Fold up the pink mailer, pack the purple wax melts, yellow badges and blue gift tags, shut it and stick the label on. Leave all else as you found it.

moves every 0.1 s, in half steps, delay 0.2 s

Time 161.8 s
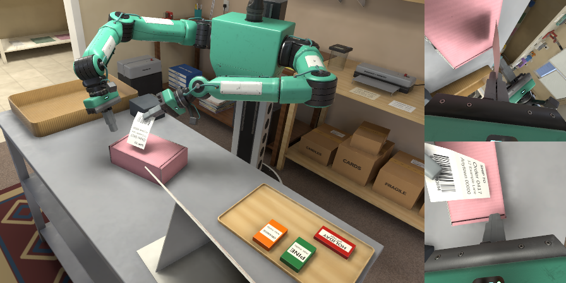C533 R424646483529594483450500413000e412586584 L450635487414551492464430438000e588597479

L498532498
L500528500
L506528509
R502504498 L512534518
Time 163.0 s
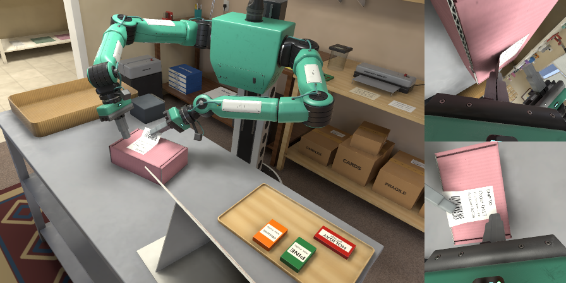C533 R437651477529594483450500413000e416588578 L454655494414551492464430438000e591615480

R507536495
R500532498 L498506500502500500514
R498518498
hold
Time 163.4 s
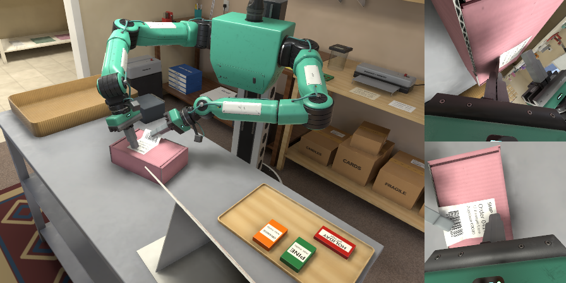C533 R443659475529594483450500414000e418592575 L455657494414550491465429439000e591617480

L498502500500500498500
L500498500
L512482518
R498508498 L525464538500500500508e521482494
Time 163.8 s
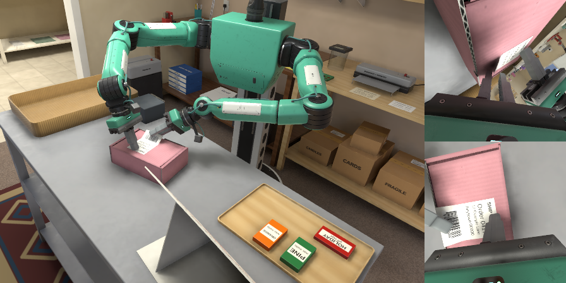C533 R443659475529594482450499414000e418592575 L455657495414551491464430439014e591617480

R500500500 L544446549
R503492506 L561436546500500500516
R513492524e487478519 L581442520
R521500537 L596456490502500500509
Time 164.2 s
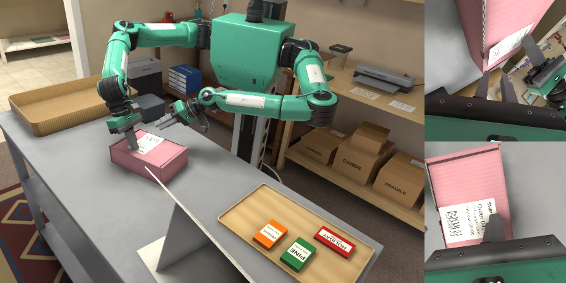C533 R443659475529594483450500414000e417592575 L462647503414551491464430439030e598612479

R517514525 L606466470
R505520507 L604472460
R500516498e500506498 L602476457e620458524
R498510498 L600476459
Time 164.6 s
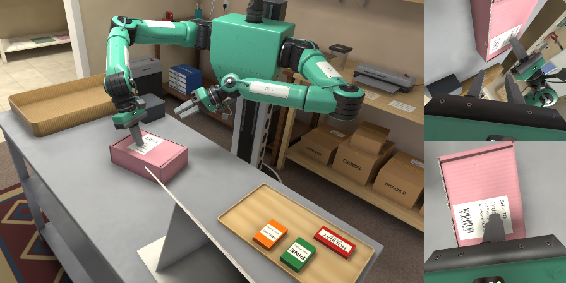C533 R446659480529594482450499414000e415589579 L480638502414551491465430438039e615606479

R498500500 L583480466
R501490506 L558488475
R512490522 L528494487
R519500537
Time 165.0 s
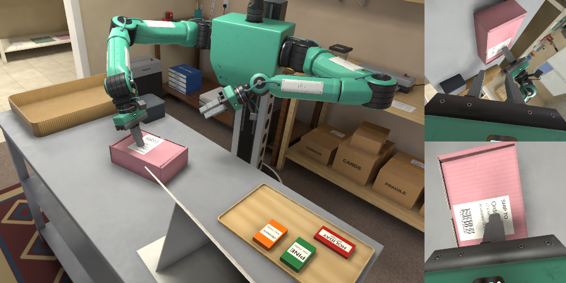C533 R447659481529594482450499414000e414589580 L502632495414551491465430438039e639599485

R513516528
R503522507
R500518498
R500508498
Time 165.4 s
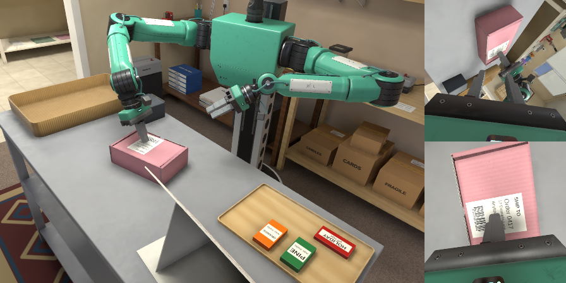C533 R450659487529594482450499414000e412588584 L505631493414551491465430438039e643598487

R500498500
R503490506
R513490524
R521500537
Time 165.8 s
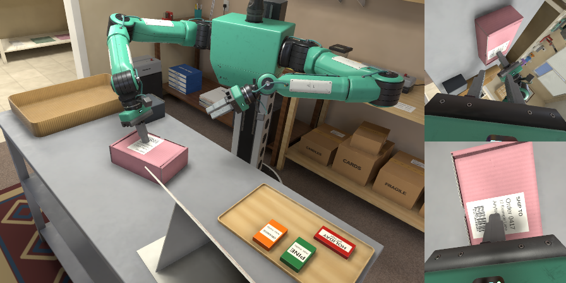C533 R450659487529594482450500414000e411587584 L505632493414551491465430438039e643598487

R513514526
R504522509e498500502
R500518500
R500506498502500500510
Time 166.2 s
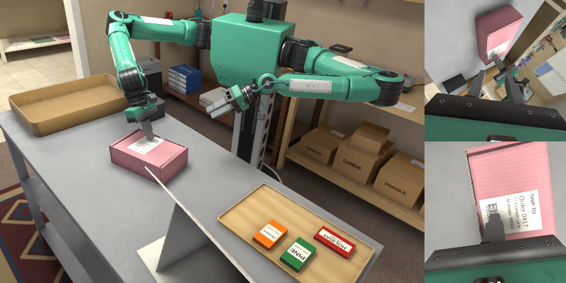C533 R453660493529594482450499414000e409586588 L505631493414551491465430438039e643598487

R500486498502500500509
R498458498500500500518
R486422503
R470404512500500500526
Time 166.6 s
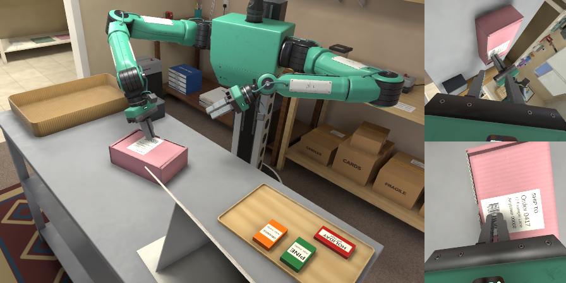C533 R453656493529594483450500414010e410584588 L505632493414551491465430438039e643598487

R442414525e484464546
R419434535500500500505e478474557
R406448540e476484559
R406454540
